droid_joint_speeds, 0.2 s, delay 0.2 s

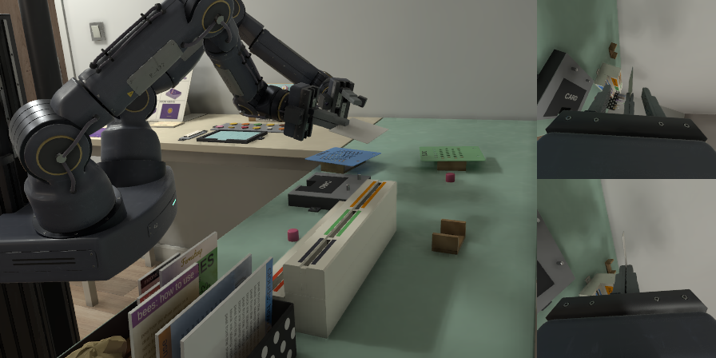R joints -35 64 19 90 70 -93 42, 552 55 176, 86 -44 -25, 21 -13 97, 0. L joints 27 46 7 81 60 72 151, 584 191 168, 30 -94 -19, 22 -12 97, 56. Torso joints 475. Base. Camera 496 -1013 390, -9 95 -29, 99 8 -7

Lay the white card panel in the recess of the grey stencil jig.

[-0.21, 0.26, 0.01, 0.05, -0.01, -0.17, 0.27, 1.00, 0.40, -0.13, -0.11, 0.15, 0.06, 0.13, -0.30, 0.49, 0.000, 0.000, 0.000, 0.00]
